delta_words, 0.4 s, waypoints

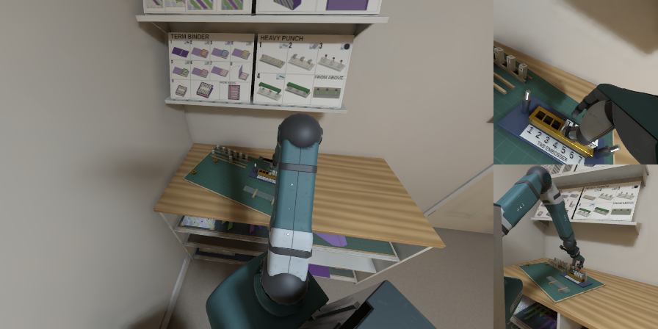R 145 686 684, -21 97 10, 42 0 91, 11, tips 16 28 124, 15 66 125, 6 43 72. Base. Head -30 44. Camera 770, 0 69 73, 100 0 0

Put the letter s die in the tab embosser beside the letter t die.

R left 30 up 42 away 17 tipaway 2 tipleft 2 open 4t500497500i500502500m500500503 B500500500
